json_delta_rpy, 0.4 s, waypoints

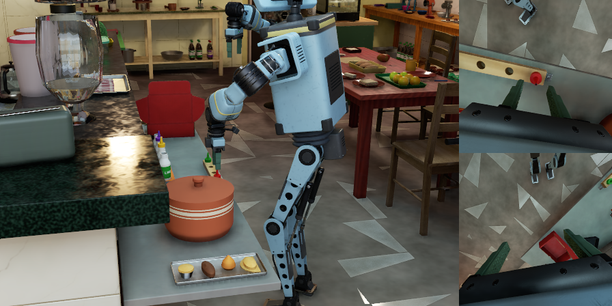R 388 -190 419, 0 1 -100, 0 100 1, 110. L 203 440 83, 0 0 -100, -58 82 0, 48. Base. Camera -724 2491 917, 37 -87 -33, -92 -39 0

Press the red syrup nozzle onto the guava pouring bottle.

{"right": {"position": {"x": 0.0, "y": 0.1, "z": 0.1}}, "left": {"position": {"x": -1.1, "y": -1.1, "z": -31.6}, "rotation": {"roll": 0.0, "pitch": 0.1, "yaw": 0.0}, "grip": 0.17}, "base": {"forward": -0.1, "left": 0.0, "turn_left": 0.0}}
